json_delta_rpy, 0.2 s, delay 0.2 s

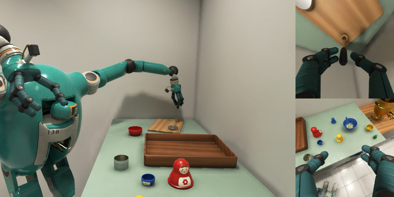R 465 -249 304, 68 19 -71, 26 -97 -1, 79, tips 0 -49 145, 12 48 147, -12 47 147. L 357 769 143, 11 18 -98, -84 54 0, 27, tips 0 22 145, 12 -23 146, -12 -22 146. Base. Camera 944 -537 404, -53 83 -16, 84 54 2

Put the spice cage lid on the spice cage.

{"left": {"grip": 0.14, "index": {"index_x": 0.0, "index_y": 1.0, "index_z": 0.1}, "middle": {"middle_x": 0.0, "middle_y": 0.9, "middle_z": 0.1}}}
